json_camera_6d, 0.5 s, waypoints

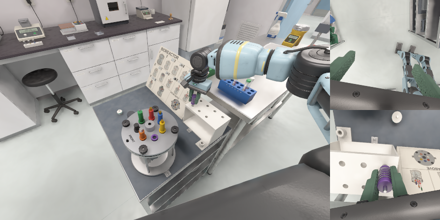R 139 -48 658, 0 69 72, -80 -43 41, 21. L -457 141 188, 0 69 72, 96 -20 19, 110. Base. Head -16 46. Camera 619, 0 -69 -72
{"right": {"position": [0.139, -0.048, 0.658], "rotation": [-0.594, 0.580, -0.558, -0.805, -0.430, 0.410], "gripper": 0.021}, "left": {"position": [-0.457, 0.141, 0.188], "rotation": [-0.272, -0.693, 0.668, 0.962, -0.197, 0.188], "gripper": 0.110}, "base": [0.000, 0.000, 0.000], "head": [-0.274, 0.803]}

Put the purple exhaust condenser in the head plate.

{"right": {"position": [0.086, -0.071, 0.532], "rotation": [-0.594, 0.580, -0.558, -0.805, -0.430, 0.410], "gripper": 0.009}, "left": {"position": [-0.457, 0.141, 0.187], "rotation": [-0.272, -0.693, 0.668, 0.962, -0.197, 0.188], "gripper": 0.110}, "base": [0.000, 0.000, 0.000], "head": [-0.276, 0.803]}
